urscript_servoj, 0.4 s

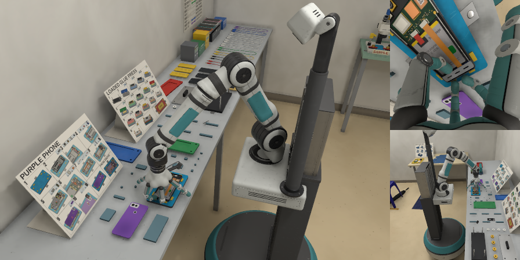R joints -36 22 115 0 43 -52, 447 278 19, 0 0 -100, 4 100 0, 28, tips 0 -22 133, 112 -37 130, 13 18 133, -13 18 133, -112 -37 129. Torso joints 521. Base. Camera 33 1184 1033, 23 -79 -57, -96 -29 1
servoj([-0.6221, 0.3890, 2.0008, -0.0009, 0.7502, -0.9080])
rq_move(210)
set_thumb([0.000, -0.022, 0.133])
set_index([0.112, -0.037, 0.130])
set_middle([0.013, 0.018, 0.133])
set_ring([-0.013, 0.018, 0.133])
set_little([-0.112, -0.037, 0.129])
set_torso([0.521])
set_base([0.000, 0.000, 0.0000])

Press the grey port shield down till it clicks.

servoj([-0.6401, 0.3799, 1.9955, 0.0533, 0.7396, -0.9291])
rq_move(209)
set_thumb([0.000, -0.021, 0.133])
set_index([0.112, -0.037, 0.129])
set_middle([0.012, 0.017, 0.133])
set_ring([-0.013, 0.017, 0.133])
set_little([-0.113, -0.037, 0.129])
set_base([0.000, 0.000, -0.0002])
